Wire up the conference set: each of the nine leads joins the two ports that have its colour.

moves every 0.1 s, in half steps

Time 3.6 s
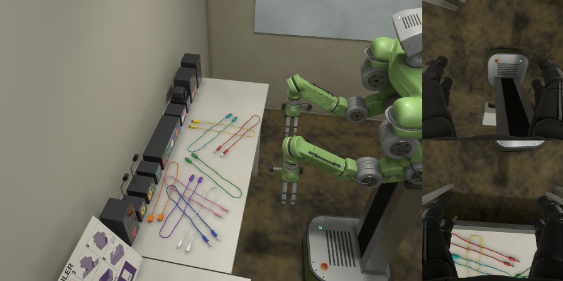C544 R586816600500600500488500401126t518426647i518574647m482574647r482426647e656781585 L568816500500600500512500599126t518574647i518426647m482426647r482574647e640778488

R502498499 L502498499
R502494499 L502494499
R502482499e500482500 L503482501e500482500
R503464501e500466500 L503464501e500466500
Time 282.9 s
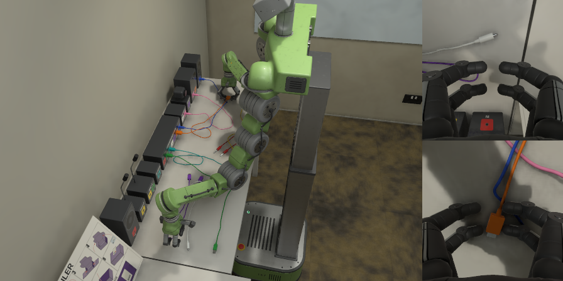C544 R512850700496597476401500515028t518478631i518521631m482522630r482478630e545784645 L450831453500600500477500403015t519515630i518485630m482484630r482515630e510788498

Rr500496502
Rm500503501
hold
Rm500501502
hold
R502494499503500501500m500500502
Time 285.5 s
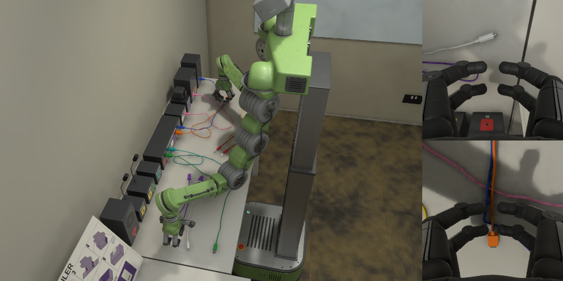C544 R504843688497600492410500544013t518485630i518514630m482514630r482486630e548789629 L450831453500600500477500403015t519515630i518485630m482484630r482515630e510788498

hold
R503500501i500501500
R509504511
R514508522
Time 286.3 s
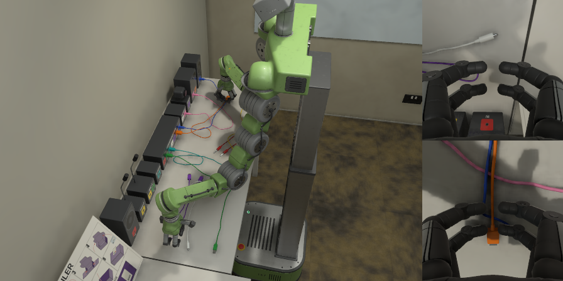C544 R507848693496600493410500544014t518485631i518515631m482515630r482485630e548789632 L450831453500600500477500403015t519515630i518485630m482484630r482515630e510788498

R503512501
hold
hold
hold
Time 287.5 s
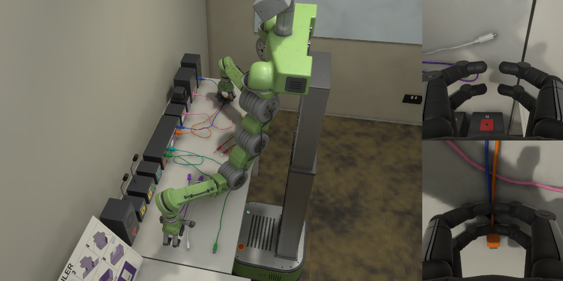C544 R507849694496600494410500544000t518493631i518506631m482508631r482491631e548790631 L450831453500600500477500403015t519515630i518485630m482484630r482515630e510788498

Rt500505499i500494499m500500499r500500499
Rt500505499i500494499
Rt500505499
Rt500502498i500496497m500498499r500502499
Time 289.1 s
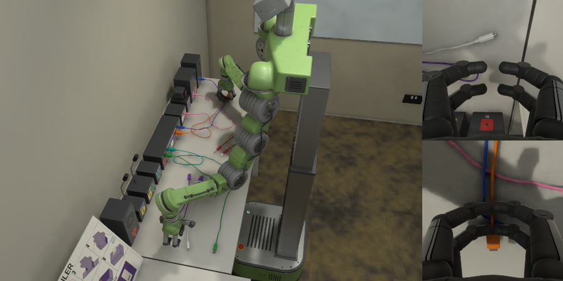C544 R507846694496600494410500544000t518495631i518505632m482508631r482492631e548789631 L450831453500600500477500403015t519515630i518485630m482484630r482515630e510788498

R501468502t500511492i500483488m500485490
R501482502i500482487r500515490
Rt500512492i500481487m500484490r500516490
R502500499t500512491i500480486m500483489r500517489
Rt500513491i500480485m500483488r500518488
Rt500513490i500479484m500482487
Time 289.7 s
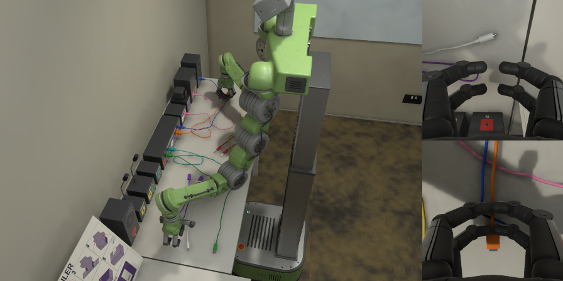C544 R507843694496600493410500544000t518495631i518505632m482507631r482492630e548789632 L450831453500600500477500403015t519515630i518485630m482484630r482515630e510788498

R500494500t500513490i500479484m500481487r500519487
R497474502500496500500t500514490i500478483m500481486r500519486
R490452506500488500500m500480486r500520486
R483444510498458501500t500515489i500477482m500479485r500521485
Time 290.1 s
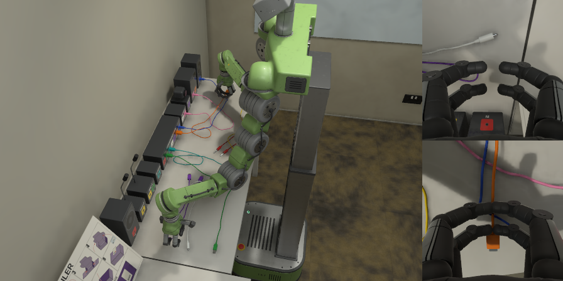C544 R506838694497600493408500540000t518495631i518505631m482507630r482492630e547787633 L450831453500600500477500403015t519515630i518485630m482484630r482515630e510788498

R479450512496426500500i500476481m500479484r500521484
R473468517497410499500m500478484r500522484
R467488523497408499500t500516488i500475480m500478483r500523483
R466498526497406499500t500516487i500475479m500477482r500523482
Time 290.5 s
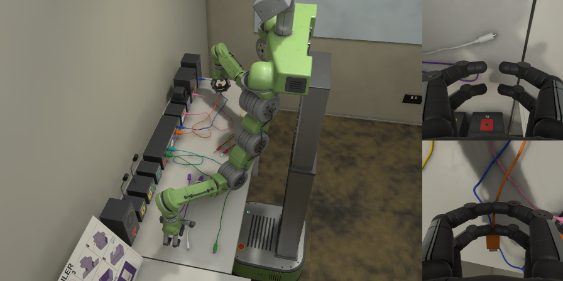C544 R500831698502600490402500480000t518495631i518505631m482507630r482492630e540781641 L450831453500600500477500403015t519515630i518485630m482484630r482515630e510788498

R464498527497406499500t500517487i500474479r500524482
R465498528497408499500i500474478m500476481r500524481
R462500530497408499500t501517487
R460514531500408500500
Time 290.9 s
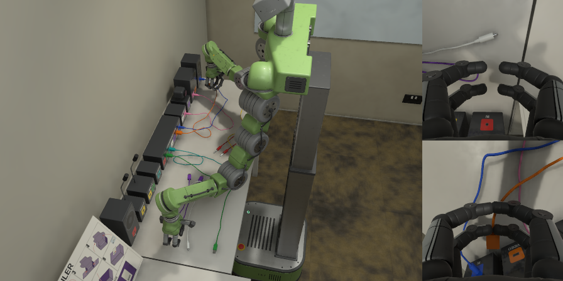C544 R492831704510599492438500422000t518496631i518505631m482507630r482492630e532774648 L450831453500600500477500403015t519515630i518485630m482484630r482515630e510788498

R461532529502414499500
R467542519502444499500
R475542509501476502500
R490526503501494502500
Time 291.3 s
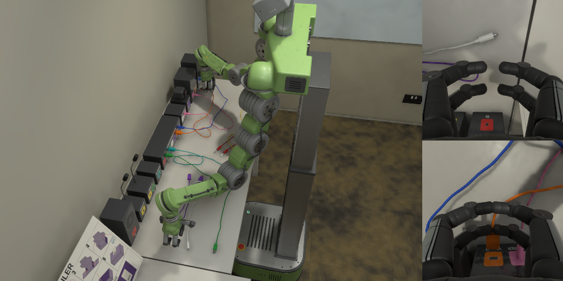C544 R484839709513599496477499403000t519496631i518505631m482507630r482492630e526772652 L450831453500600500477500403015t519515630i518485630m482484630r482515630e510788498

R500510500
R502500499
hold
hold
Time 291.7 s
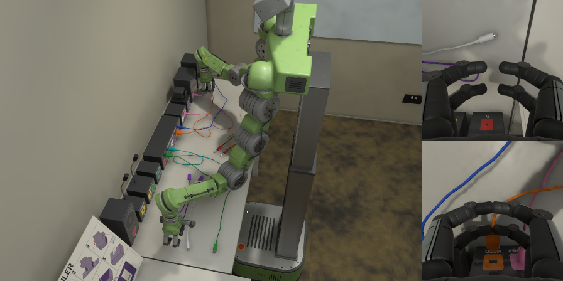C544 R484841709513599497477500403000t519496631i518505631m482507630r482492630e525772652 L451831453500600500477500403015t519515630i518485630m482484630r482515630e510788498

R489494501
R474490507
R473492508
R481498504
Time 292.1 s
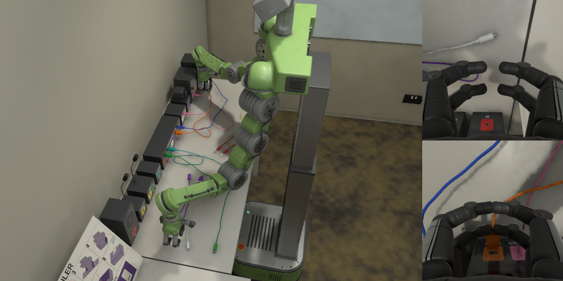C544 R480839710513599497477500403000t519496631i518505631m482507630r482492630e522770655 L450831453500600500477500403015t519515630i518485630m482484630r482515630e510788498

R489504501
R492506502501498502500
R492504502
R492498502
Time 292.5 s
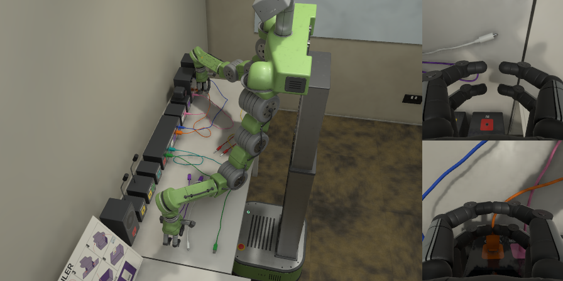C544 R477841711513599497478500403000t519496631i518505631m482507630r482492630e520769656 L451831453500600500477500403015t519515630i518485630m482484630r482515630e510788498

R488494502
R486492503
R486492503
hold
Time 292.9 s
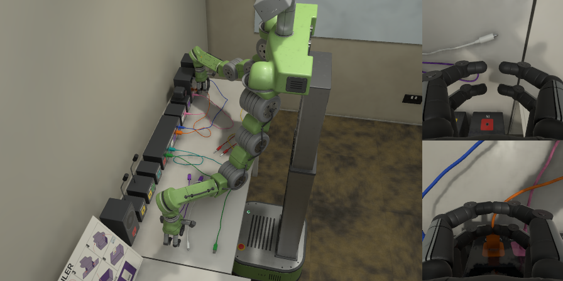C544 R477841711513599497477500403000t519496631i518505631m482507630r482492630e519768657 L451831453500600500477500403015t519515630i518485630m482484630r482515630e510788498

hold
hold
R483494503
R477494504
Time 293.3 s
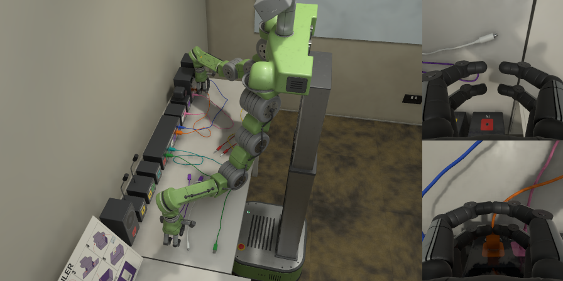C544 R477841711513599497477500403000t519496631i518505631m482507630r482492630e519767657 L451831453500600500477500403015t519515630i518485630m482484630r482515630e510788498

R473492506501500502500
R470488508
R475492505i500474479r500524482
Ri500474478r500524481
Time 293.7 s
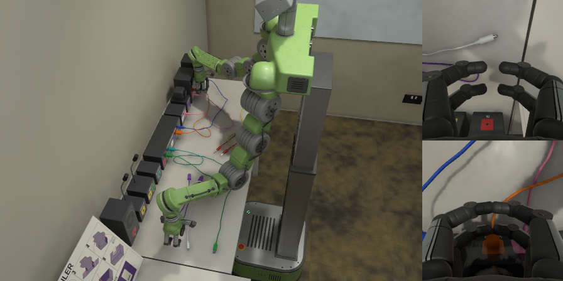C544 R475841711513599497477500403000t519496631i518505631m482507630r482492630e517766658 L451831453499600500477500403015t519515630i518485630m482484630r482515630e510788498

hold
hold
R473492506
hold
R472492507
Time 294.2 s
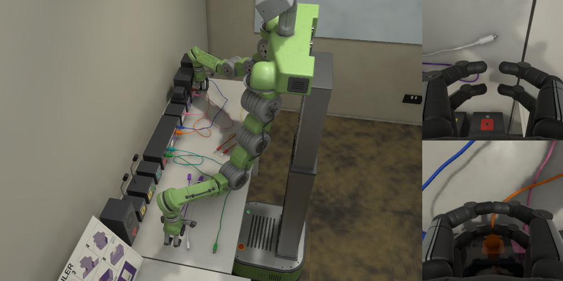C544 R475841711513599497477500403000t519496631i518505631m482507630r482492630e517766658 L451831453499600500477500403015t519515630i518485630m482484630r482515630e510788498

R473492506
R480492505
R488494502
R491494500
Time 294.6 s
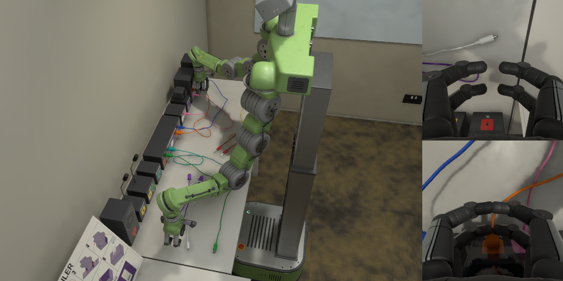C544 R475841711513599497477500403000t519496631i518505631m482507630r482492630e518767658 L451831453499600500477500403015t519515630i518485630m482484630r482515630e510788498

R496496500
hold
R495496498
hold
hold
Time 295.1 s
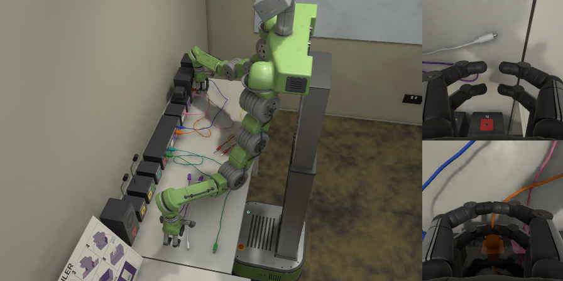C544 R475841711513599497477500403000t519496631i518505631m482507630r482492630e518767657 L451831453500600500477500403015t519515630i518485630m482484630r482515630e510788498

Rt499515489i500476481m500479484r500522484 L504494523499508498500
Rt500505494i500489490m500489492r500512492 L505490550498520497500
Rt500494499i500504498m500503499r500498499 L499490576499534494500
R497492499t500490500i500510499m500508500r500493500 L493496593498544492500
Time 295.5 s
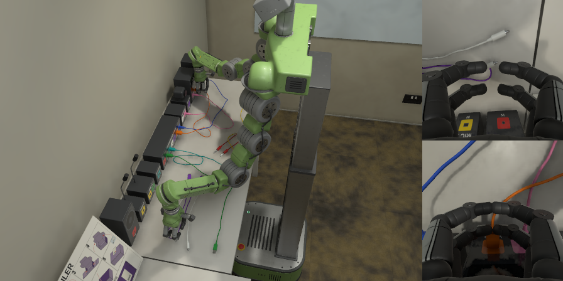C544 R475841711513599497477500403000t519495630i518505631m482507630r482492630e518767657 L451830460501600499467500406015t519515630i518485630m482484630r482515630e512789502

R503476498m500509500r500492500 L485498600495552491500
R516458496m500509501r500493501 L478498599494556490500
R546452493501500502500m500504501 L478498599494558490500
R572454490501500506500m500501500r500500501 L480500600493558492500
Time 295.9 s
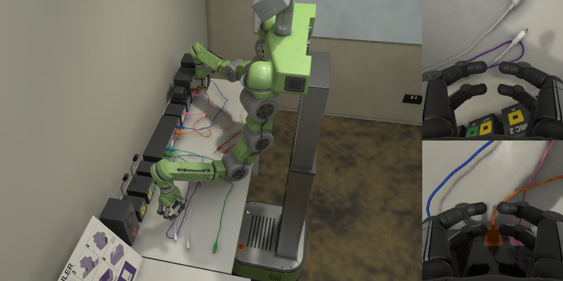C544 R479834711512599498477501403013t518485630i518514630m482517631r482484631e523769654 L447830485508599492429500430015t519515630i518485630m482484630r482515630e513789510

R592472488501500511500m500499500r500501500 L485498600493556495500
R600490490502500512500m500498500 L491496603493554495500
R603502491501500511500 L497496605493552495500
R596506492500500509500m500499500 L506498605493548495500
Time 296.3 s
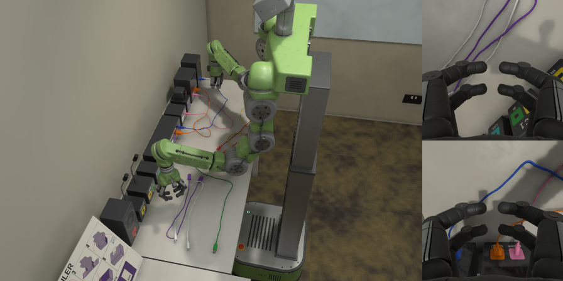C544 R496830709504600500477501403013t518485631i518515630m482516631r482484631e538777645 L445829504507598483408500460015t519515630i518485630m482484630r482515630e515788517

R577508494500500504500e544512468 L525502598494544497500
R556506494499500503500 L544510588495538498500
R529502495 L555532570496532500500
R511500496 L559554552497524499500
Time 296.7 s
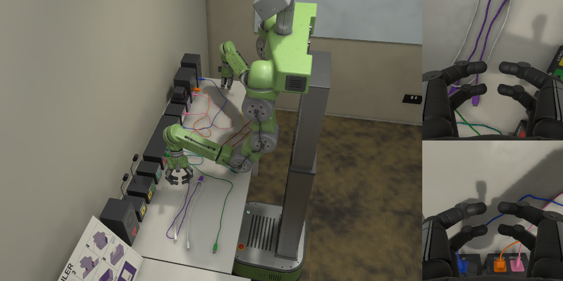C544 R511832708499600500477499403013t518485631i518515630m482515631r482484631e545779639 L453832526502597474400500493015t519515630i518485630m482484630r482515630e523790520

L543560531500514500500
L522556515
L507532505
L502510499
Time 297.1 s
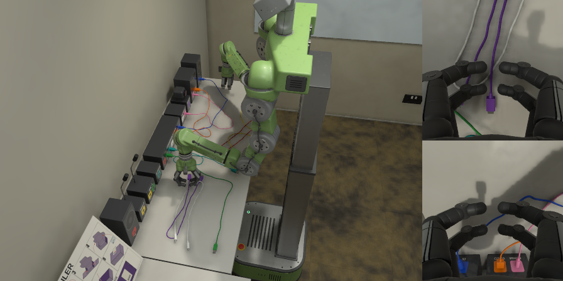C544 R511831708500600500477500403013t518485631i518515630m482515631r482484631e545779640 L458843531500596474400500500015t519515630i518485630m482484630r482515630e529793519

hold
hold
hold
hold
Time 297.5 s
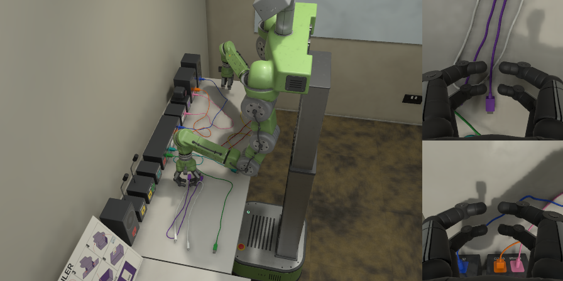C544 R511831708500600500477500403013t518485631i518515630m482515631r482484631e545779640 L458843531500597474400500500015t519515630i518485630m482484630r482515630e530793519

L501500497
L501500493
R503498496
hold
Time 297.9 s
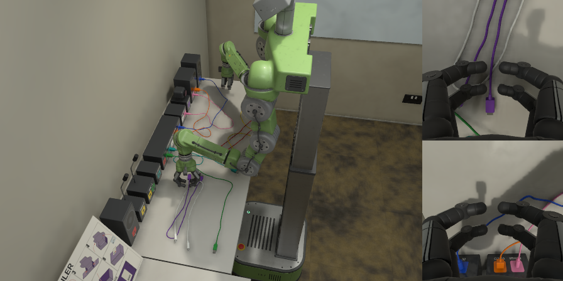C544 R511832707500600500477500403013t518485631i518515630m482515631r482484631e545779639 L458843531500597474400500500015t519515630i518485630m482484630r482515630e530793519

hold
hold
L502502503505502497500
L500502509510502494500
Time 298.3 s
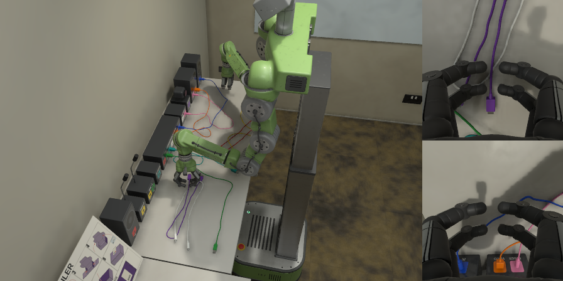C544 R511831707500600500477500403013t518485631i518515630m482515631r482484631e545779639 L458843531501597476400501500015t519515630i518485630m482484630r482515630e529793519

L501504511513502490500
L500504509513504490500
L501504506514504492500
L503504505512504493500
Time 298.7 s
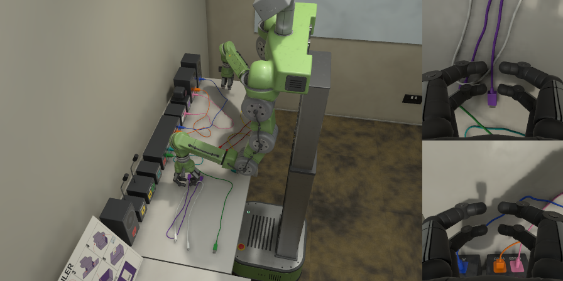C544 R511831707500600500477500403013t518485631i518515630m482515631r482484631e545779639 L458844534507599486400508503015t519515630i518485630m482484630r482515630e527792519

L503506505511504491500
L501506506511504491500
L501506506511504491500
L500508504511504491500
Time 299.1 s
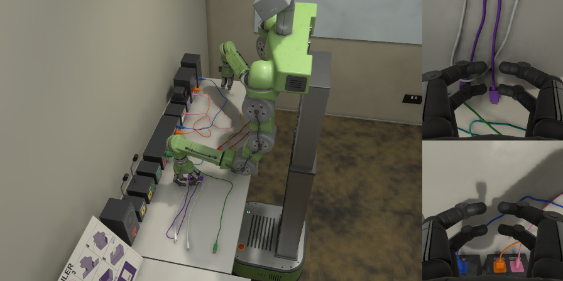C544 R511831707500600500477500403013t518485631i518515630m482515631r482484631e546779639 L459846536514599493401514507015t519515630i518485630m482484630r482515630e525792520

L502510503510504492500
L503510505509504495500
L503516505
R502498499 L502520503502500499500
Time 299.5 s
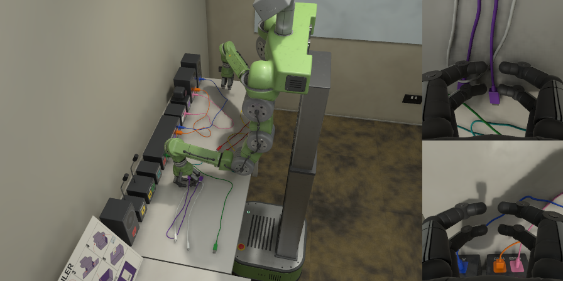C544 R511831707500600500477500403013t518485631i518515630m482515631r482484631e546779639 L459849537517599498402517510015t519515630i518485630m482484630r482515630e523792520

L501512502
hold
hold
Lt500496500i500505500m500505500r500496500
hold
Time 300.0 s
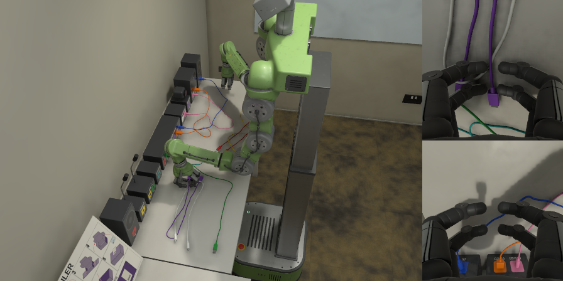C544 R511831708500600500477500403013t518485631i518515630m482515631r482484631e545779639 L459850538517598498402517510013t519514630i518485630m482485630r482514630e523792520

Li500505500m500505500
Lt500497501i500505500m500505500r500496501
Lt500497501i500505500m500505500r500496501
Lt500497500i500505500m500505500r500496500
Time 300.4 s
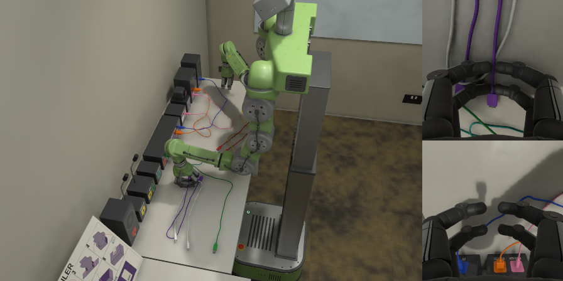C544 R511831708500600500477500403013t518485631i518515630m482515631r482484631e545779639 L459850538517598498402517510001t519509631i518492631m482491631r482509631e523792520

Lt500496500i500505500m500500499r500501500
Lt500495499i500506499m500500499
Li500506499
Lt500497497i500507496m500506497r500494497
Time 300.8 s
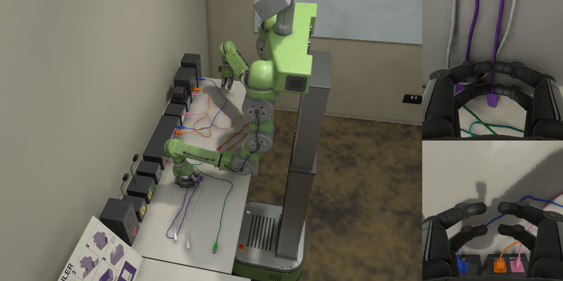C544 R511831708500600500477500403013t518485631i518515630m482515631r482484631e545779639 L459850538517598498402517510000t519508632i518493632m482491631r482511631e523792520

Lt500496497i500508495m500507497r500492497
Lr500493497
Lt500495497m500507497r500493497
Lt500495496i500508494r500493496
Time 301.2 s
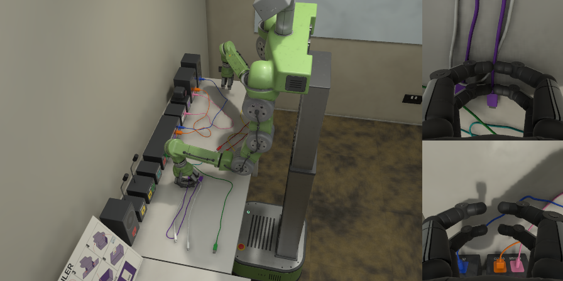C544 R511831708500600500477500403013t518485631i518515630m482515631r482484631e545779639 L459850538517598498402517510000t519508631i518493632m482492630r482509630e523792520

Lt500494496i500509494m500508496r500492496
Li500510494m500509495r500491495
L502496499t500493496i500511494m500510495r500490495
L502488499t500493495i500511493m500511494r500489494
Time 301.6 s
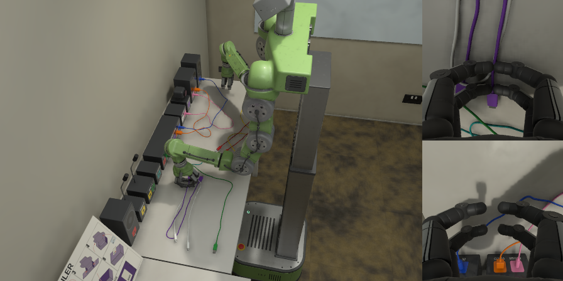C544 R511831708500600500477500403013t518485631i518515630m482515631r482484631e545779639 L459850538517598498402517510000t519508631i518494631m482492631r482509631e523792520

L502476499t500492495i500512492
L501466497i500513492m500512493r500488493
L502470499t500491494i500513491m500513492r500487492
L502486499
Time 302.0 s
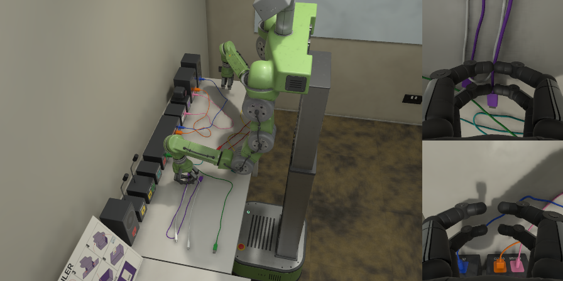C544 R511831708500600500477500403013t518485631i518515630m482515631r482484631e545779639 L459844538517599498402517510000t519508631i518494631m482492631r482509631e523791520

hold
hold
hold
L500476504
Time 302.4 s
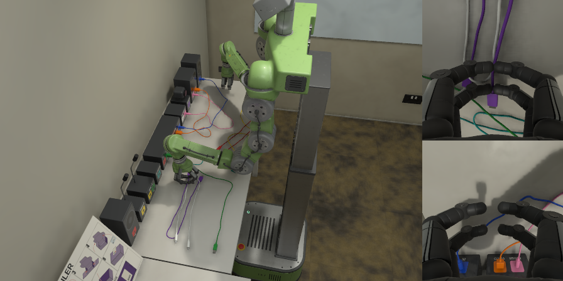C544 R511831708500600500477500403013t518485631i518515630m482515631r482484631e545779639 L459844538517598498402517510000t519508631i518494631m482492631r482509631e523791520

L502450515500496500500
L506442540500478500500
L510444563500460500500t500490493i500516489m500515490r500485490
L512464583500446500500t500488492i500518487m500517488r500482488e493478516
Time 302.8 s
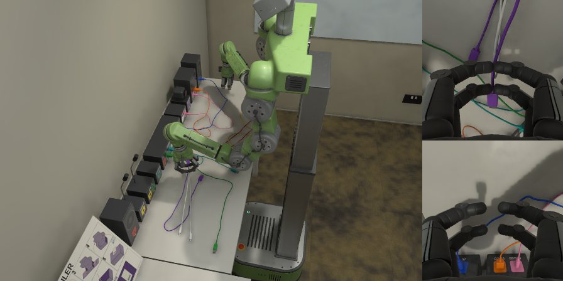C544 R511831707500600500477500403013t518485631i518515630m482515631r482484631e545779639 L460832548517599501402517489000t519508631i518494631m482493630r482509631e521787522

L515486597498436501500t500487490i500520485m500520486r500480486e494494517
Re498500501 L516498603498432501500t500486490i500521484m500521485r500479485e491508521
L516500606501428502500r500479485
L514500607501426502500t500485489i500522483m500522484r500478484
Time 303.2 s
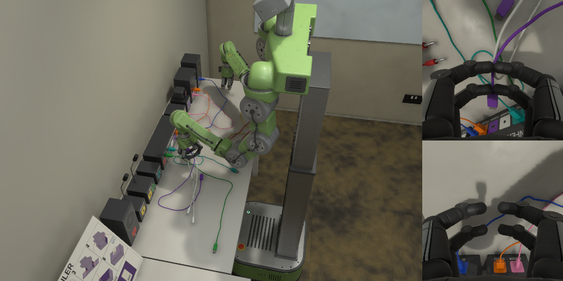C544 R511832707500600500477500403013t518485631i518515630m482515631r482484631e545779639 L463831571513599507420515442000t519508631i518494631m482493630r482509631e519788526

L514500607501426502500i500523482m500522483r500477483
L513500610501430502500t500484488i500524481m500523483
L509502607501434502500m500524482r500476482
L494518595503442501500t500483487i500525479m500524481r500475481
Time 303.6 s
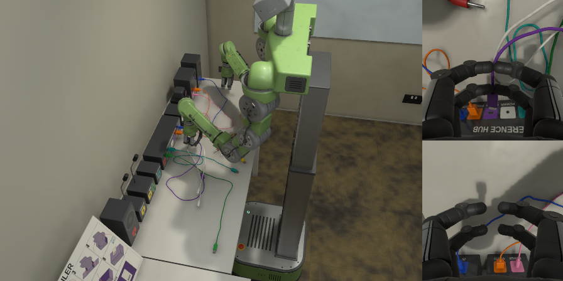C544 R511832708500600500477500403013t518485631i518515630m482515631r482484631e545779639 L465832595507599511458513410000t519507631i518494631m482493630r482509631e516790535

L477536574503452501500m500525481
L470544544502470499500
L471540518
L480524502
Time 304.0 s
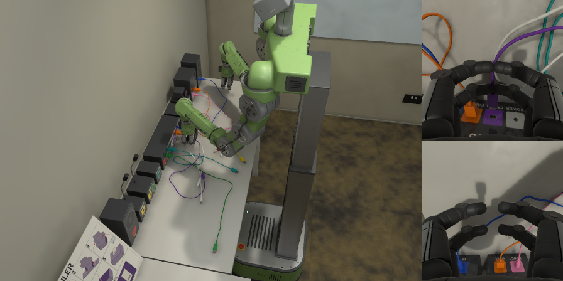C544 R511832708500600500477500403013t518485631i518515630m482515631r482484631e545779639 L460841604506599512475513404000t519507631i518494631m482493630r482509631e511788542

L494508497
Lt500484489i500524482m500523483r500477483
L503498496501500502500t500488492i500519487m500518488r500482488
L501498497501500502500t500492495i500513492m500513493r500487493
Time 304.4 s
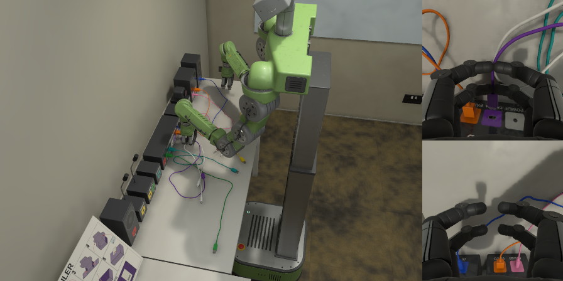C544 R511831707500600500477500403013t518485631i518515630m482515631r482484631e546779639 L459841604506599513475514404000t519507631i518494631m482493630r482509631e510788541

Li500514491r500487492
Lm500513492
Lt500491494
hold
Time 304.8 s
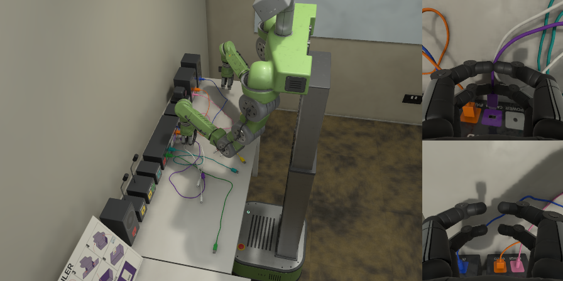C544 R511832708500600500477499403013t518485631i518515630m482515631r482484631e545779639 L459841604505599513475514404000t519508631i518494631m482493631r482509631e511788541

L493496499501500497500
L477490504502502495500
L473490506502502495500
L480496505
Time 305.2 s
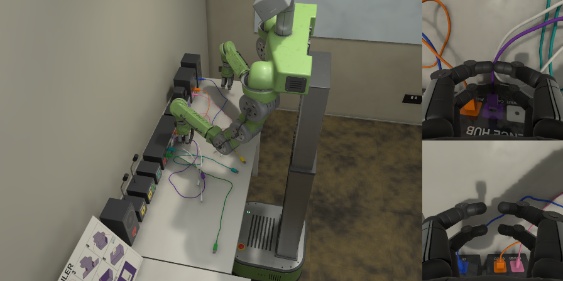C544 R511832708500600500477500403013t518485631i518515630m482515631r482484631e546779639 L455840605509599514474515405000t519508631i518494631m482493631r482509631e506786544

L487502501
L491504500
L493502499
L491498500
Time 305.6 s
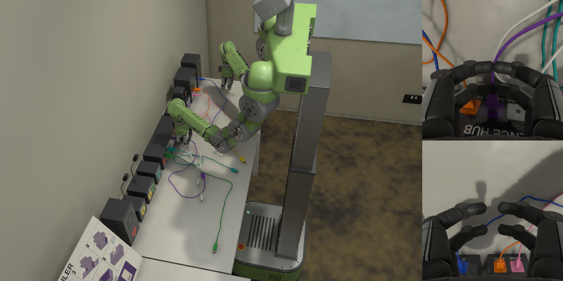C544 R511831708500600500477500403013t518485631i518515630m482515631r482484631e546779639 L453841606509599514475515405000t519508631i518494631m482493631r482509631e504784545

L488496500
L487494501i500515490m500514491r500486491
L487494501t500489492i500517488m500517489r500483489
Lt500487491i500520486m500519487r500481487
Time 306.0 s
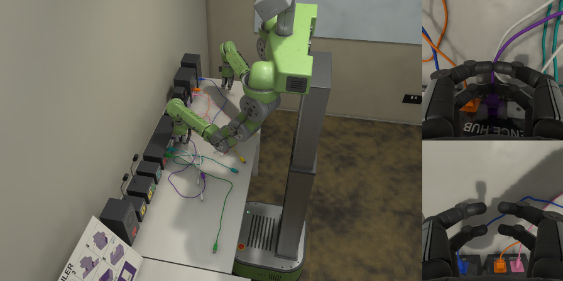C544 R512831707500600500477499403013t518485631i518515630m482515631r482484631e545779639 L452841606509599514475515405000t519508631i518494631m482493631r482509631e503784546

Lt500486489i500522483m500521484r500479484
Lt500484488i500524481m500523482r500476482
Lt500483487i500526479m500525480r500474480
L491494500497500502500
L489496501487500505500
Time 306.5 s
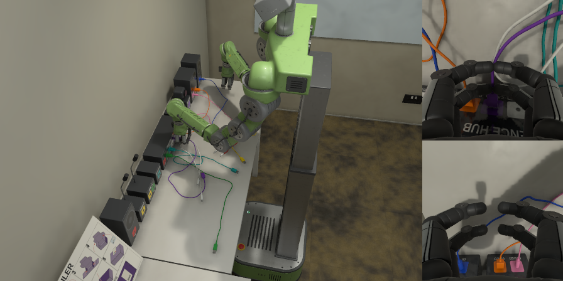C544 R511831707500600500477500403013t518485631i518515630m482515631r482484631e545779639 L452841606509599513475514404000t519507631i518494631m482492631r482509631e503783546

L488496502481500506500
L481496504481500506500
L475494505485500506500
L475494505t500482486
